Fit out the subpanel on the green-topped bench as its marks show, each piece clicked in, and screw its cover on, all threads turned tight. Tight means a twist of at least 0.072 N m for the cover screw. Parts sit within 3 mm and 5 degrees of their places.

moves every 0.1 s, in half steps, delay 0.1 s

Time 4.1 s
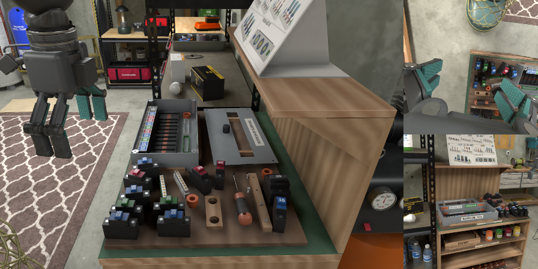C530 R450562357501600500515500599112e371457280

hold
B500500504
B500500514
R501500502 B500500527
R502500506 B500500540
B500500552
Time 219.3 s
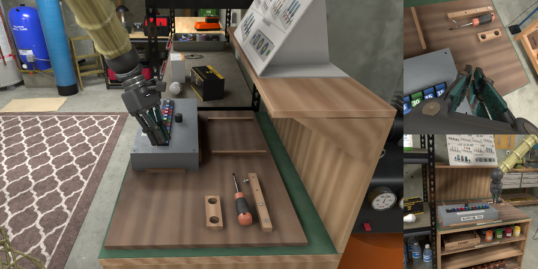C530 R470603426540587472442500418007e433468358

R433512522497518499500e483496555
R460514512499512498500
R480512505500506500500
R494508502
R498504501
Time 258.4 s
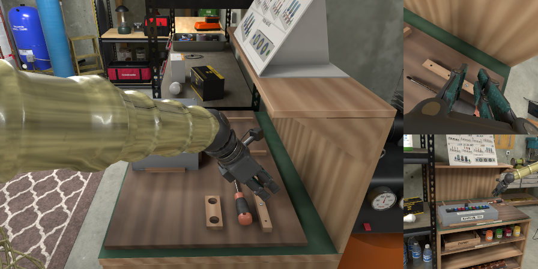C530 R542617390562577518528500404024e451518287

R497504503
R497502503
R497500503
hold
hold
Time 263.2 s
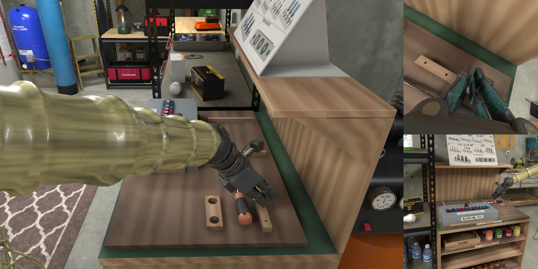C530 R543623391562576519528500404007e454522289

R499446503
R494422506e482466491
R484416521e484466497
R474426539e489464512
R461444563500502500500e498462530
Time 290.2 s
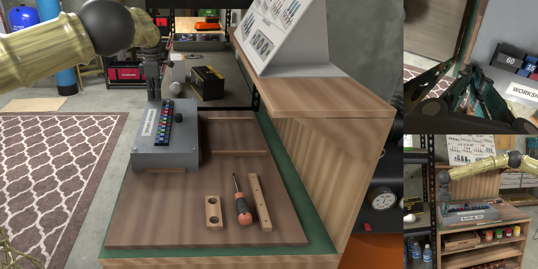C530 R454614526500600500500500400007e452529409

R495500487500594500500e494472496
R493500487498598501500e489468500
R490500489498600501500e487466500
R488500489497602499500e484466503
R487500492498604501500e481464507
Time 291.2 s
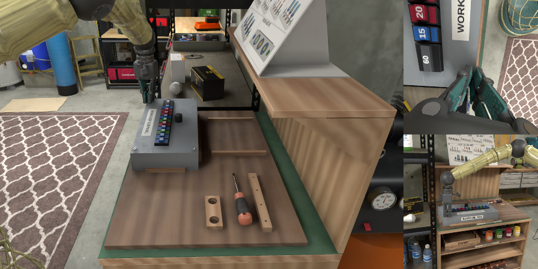C530 R449614522501600501404501530007e444511410

R486500509498610501500e461466529
R489502512500612500500e458468532
R492502513500612500500e453470536
R495502515500606500500e453474536
R498502511500588500500e461480529
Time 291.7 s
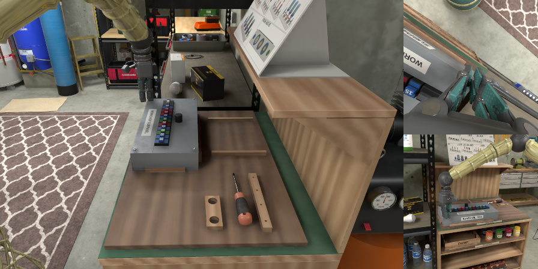C530 R446614525500600500476500597007e433502418

R499502509500562500500e473486520
R499502504500532500500e487494511
hold
hold
R500500500500500500510
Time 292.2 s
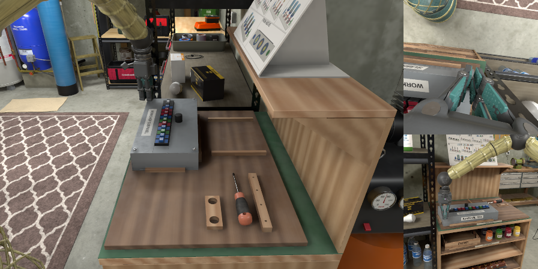C530 R446614526500600500514500599007e427499423

R500500500500500500508
hold
R500502500
R500502500500498500500
R499500498500480500500
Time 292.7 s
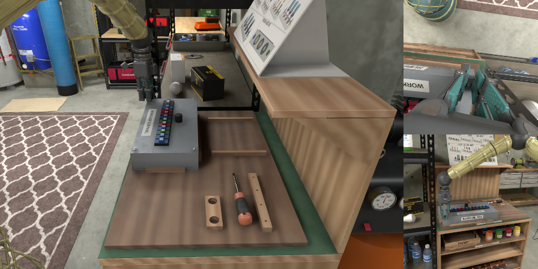C530 R446614526500600500514500599016e427498423

R500498494500456500500
R502498489500426500500e536518475
R504498486498402501500e547528466
R505498485498390501500e549534466
R509500488501388502500e547534464
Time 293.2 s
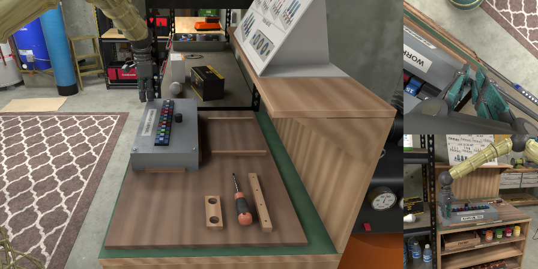C530 R446614524501600500454501589016e433502418

R509500490501390502500e542536470
R513500493500390500500e539538473
R515500495500392500500e536540477
R515500499500392500500e531540480
R513500502500394500500e527540486
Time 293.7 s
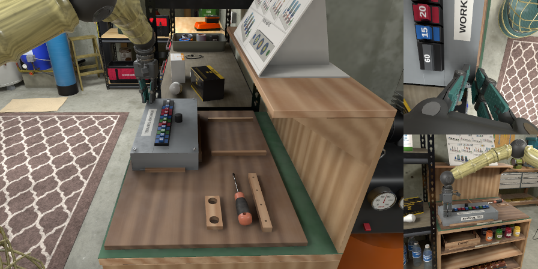C530 R450614521501600500400501507016e445512410

R512500504500396500500e522536490
R513500506500398500500e519536493
R512502509500398500500e516538498
R508504512500398500500e513538502
R505504515500396500500e510536505
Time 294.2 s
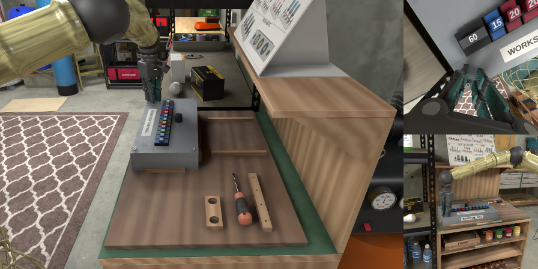C530 R453614523501600500438500422016e451522408

R503504514500400500500e508534506
R502502512500414500500e506530506
R501502510500430500484
R500502506500458500500
R499502503
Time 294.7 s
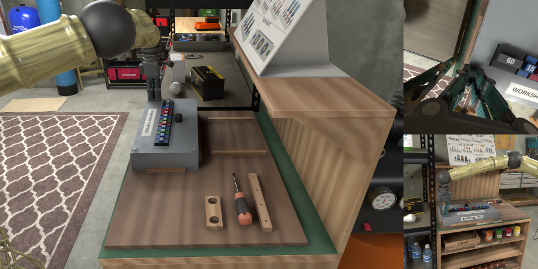C530 R454614526500600500511500401008e453530409

hold
R498502501500504500500
R499502496500524500500
R498502494500550500500e499488496
R497502491500574500500
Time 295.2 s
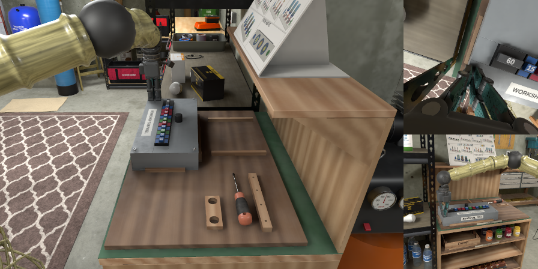C530 R454614526500600500502500400007e453530409

R495502487500594500500e494470494
R491502486499602498500e492470496
R490502489498602501500e489470500
R488502489498602501500e486468503
R487502492500602500500e483464506
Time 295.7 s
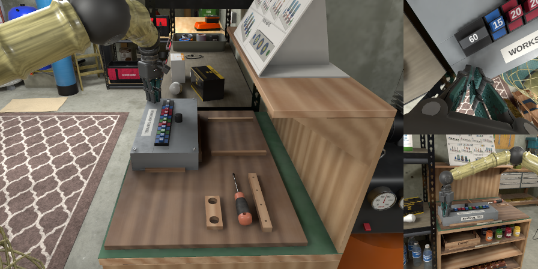C530 R453614522500600500424501435007e451522408

R485502495500602500500e480464509
R484502497498604501500e475462513
R484502502500608500500e473462518
R484502503500608500500e469464521
R486502507500608500500e464464525
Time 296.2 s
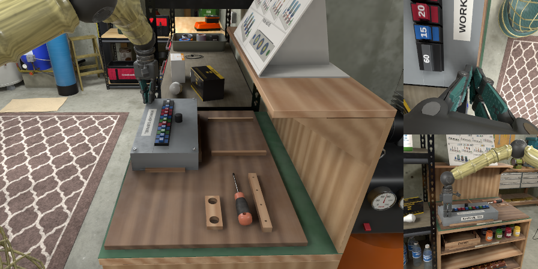C530 R449614521501600500404501527007e445512410

R486502509500610500500e461466529
R489502512500612500500e458466532
R492502513500614500500e455470535
R495502515500608500500e455474535
R498502513500590500500e460480531
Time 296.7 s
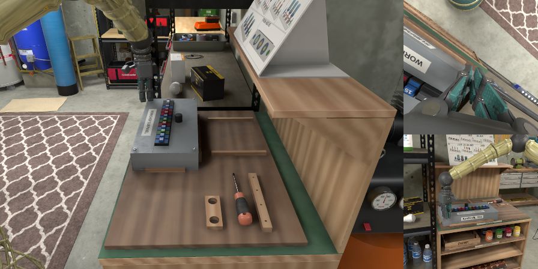C530 R446614524500600500474500596007e434503418

R499502509500566500500e470486523
R499502504500536500500e486494514
R501502502
hold
hold
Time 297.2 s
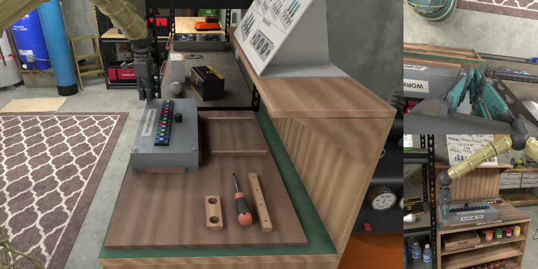C530 R446614526500600500514500599007e428499422

R500502500498500501510
R500502500500498500508
R500502500500498500500
hold
hold
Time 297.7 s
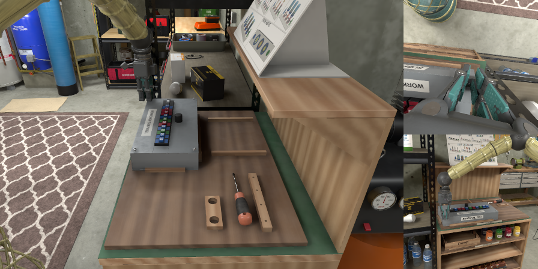C530 R446614526500600500514500599014e428499422

hold
hold
hold
hold
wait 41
R500502500500492500500
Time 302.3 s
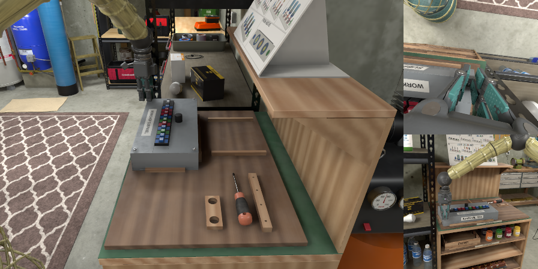C530 R446614526500600500514500599014e428499423

R501500496500470500500
R499498492500444500500
R502498489500416500500e541522471
R505498485500394500500e551532465
R507498485501388502500e549532464
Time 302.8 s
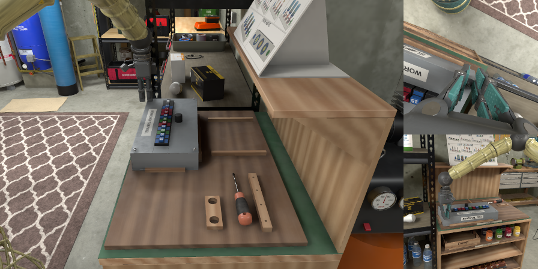C530 R446614525501600500476500597015e432501419

R509498488501388502500e546536467
R512500492500388500500e542540475
R514502493500392500500e536538477
R514500497500392500500e533540480
R515500499500394500500e528538484
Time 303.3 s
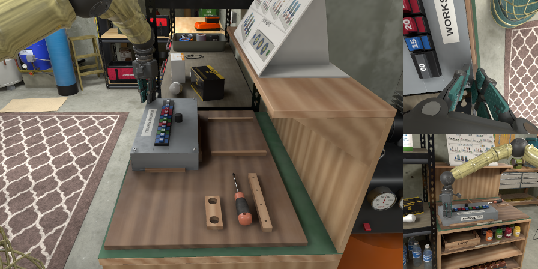C530 R449614522500600500404500528015e444511411

R514500504500394500500e524540489
R515500505500398500500e521540495
R512500509500398500500e518538496
R510502509500396500500e515536499
R507504513500396500500e511536502
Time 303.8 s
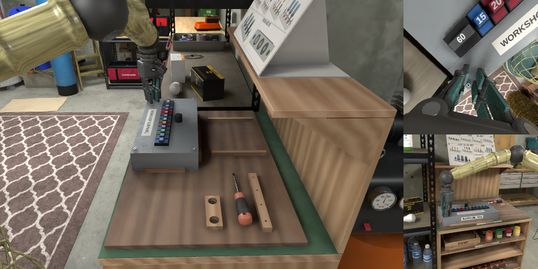C530 R453614522500600500423500437015e451521408

R505504513500398500500e508534506
R503504514500404500500e506532506
R502502512500420500500e505526502
R499502509500442500484e503518503
R498502505500470500500
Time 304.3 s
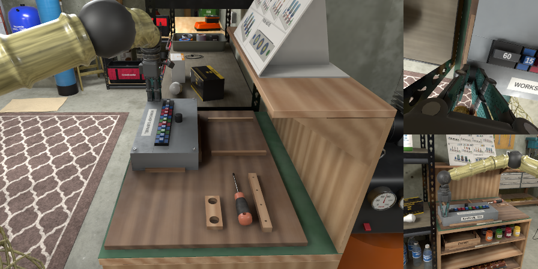C530 R454614526501600500501500400015e453530409

hold
R500502500
R499502498500512500500
R501502496500534500500
R499502492500560500500e498484494
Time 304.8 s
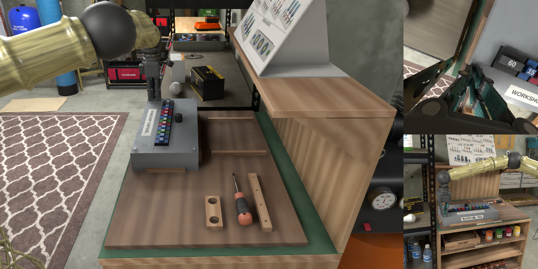C530 R454614526500600500511500401008e453531409

R496502489500584500500e496478495
R495502487500598500500e494470494
R492502488500602500500e490468497
R490502489497602499500e487466500
R488502489498602501500e485466505
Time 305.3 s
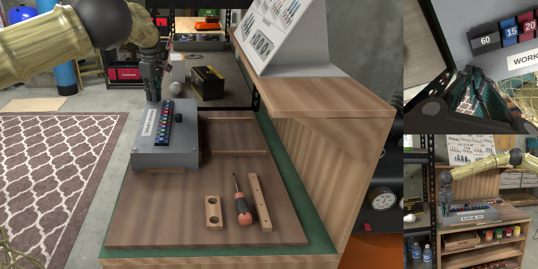C530 R453614523501600501439501421007e452524407

R487502492498602501500e482464504
R485502495498604501500e479466512
R482502498498606501500e476464515
R484502502500606500500e471462519
R484502503500606500500e468464522
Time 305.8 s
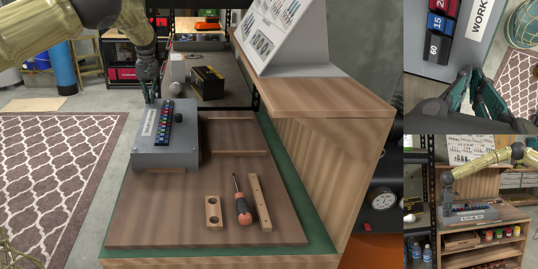C530 R450614521501600500400501496007e446514409

R486502507500608500500e464464525
R486502509500610500500e460464531
R489502512500612500500e456466532
R492502513500614500500e455470535
R495502515500604500500e456474532
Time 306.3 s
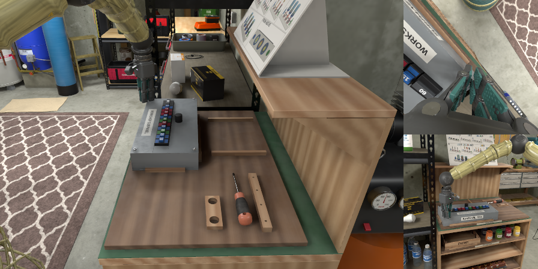C530 R446614524501600500452500588008e436504416

R498502511500582500500e465482527
R498502507500552500500e477490519
R499502503500524500500
hold
hold
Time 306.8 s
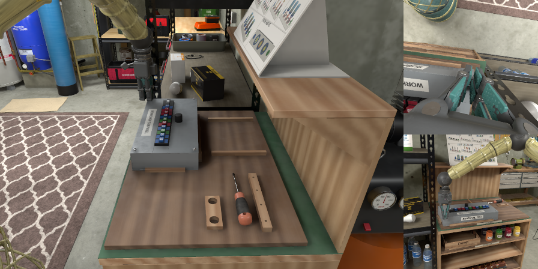C530 R446614526500600500514500599007e428500422

R500502500498498501510
R498502501498498501508
hold
R498504501
R500502500500494500500
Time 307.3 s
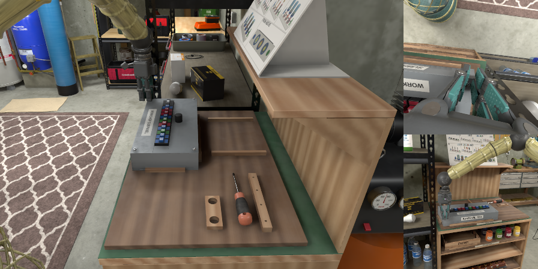C530 R446614526501600500514500599015e428500422

R499500496500474500500
R500498494501446502500e527512480
R502498489501418502500e542522468
R505498485500398500500e549530464
R505500485500388500500e547534466
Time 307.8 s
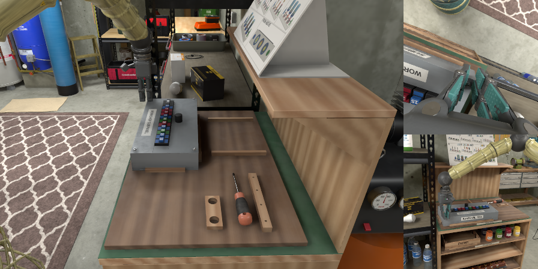C530 R446614525500600500478500598016e433502419

R509498488500388500500e544534469
R512500492501388502500e541538473
R514500493498390501500e536540477
R514500497500392500500e531540480
R515500499500392500500e530540483
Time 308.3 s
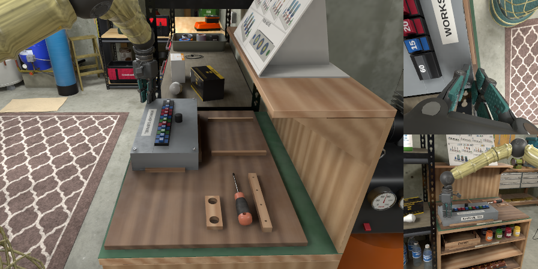C530 R449614521501600500405501531016e444511411

R513500502500394500500e525538487
R515500505500396500500e521538493
R512502509500398500500e516536497
R510502509500398500500e515538499
R508504512500398500500e511536502
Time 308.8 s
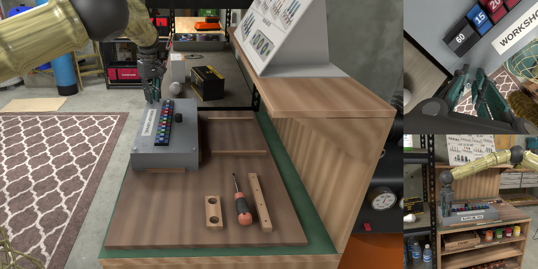C530 R453614522501600500422501438016e451522407

R507504513500398500500e508534506
R503504514500402500500e506532506
R500504513500418500500e505526507
R499504509500438500484e502516506
R499504504500468500500e501510504
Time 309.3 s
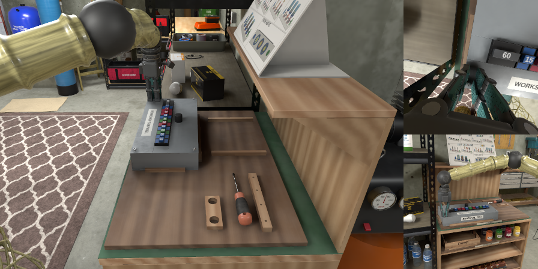C530 R454614526500600500499500400016e453530408

R499504503500490500500
hold
R500502500500508500500
R499502496500532500500
R499502492500558500500e498484494
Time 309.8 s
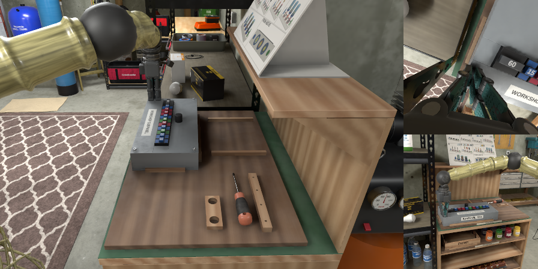C530 R454614526500600500512500401008e453531409

R498502488499582498500e497478492
R495502487499596498500e494472496
R492504488500602500500e490468497
R490504489498602501500e487468500
R488504489498602501500e486466503
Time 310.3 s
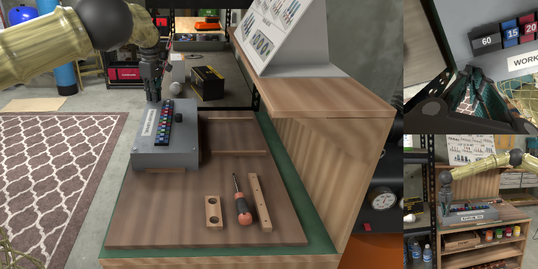C530 R453614523501600501441501419007e452525407

R487504492498602501500e483464506
R485504495498604501500e479464512
R484504497498606501500e476464515
R484504502498606501500e473466518
R484504503498608501500e468466524
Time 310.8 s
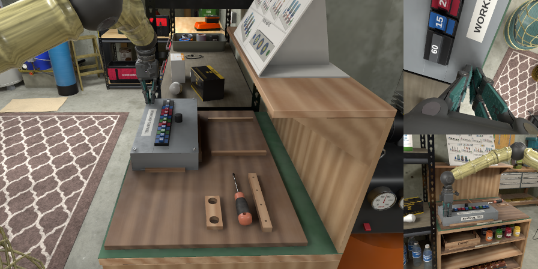C530 R450614521501600501400501503007e447515409

R486504507498608501500e465466527
R486504509498610501500e461466529
R489504512498612501500e458468532
R492504513500614500500e455470535
R495504515500604500500e457474534
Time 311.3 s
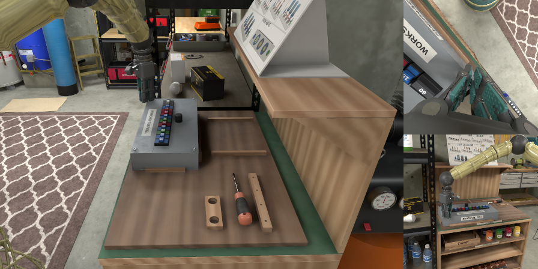C530 R446614524500600500451500587007e437505416

R498504511500584500500e463480528
R499504509500556500500e475488519
R499504504499526498500e489498510
hold
hold
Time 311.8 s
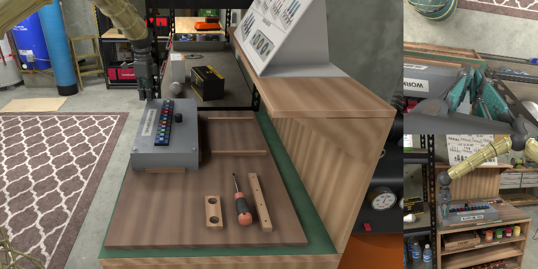C530 R446614526501600500514500599007e429500422

hold
R500504500501500502510
R500504500499500503508
hold
R500504500500498500500
R499502498500486500500
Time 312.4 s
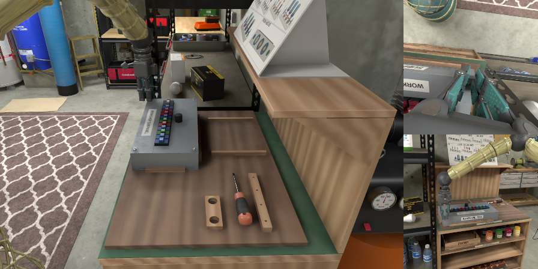C530 R446614526500600500515500599015e429501422

R498500494500462500500
R499498492501434502500
R502498489501408502500e541524471
R505498485498392501500e547532466
R510500486500388500500e547536466
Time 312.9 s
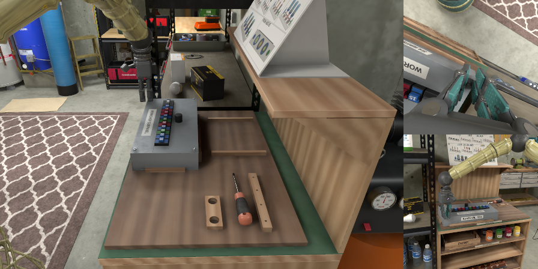C530 R446614524500600500470500595016e435503417

R511500490500388500500e542536470
R512500492500392500500e537538474
R513500495500394500500e532536478
R514500497500394500500e530540483
R513500502500394500500e527540486
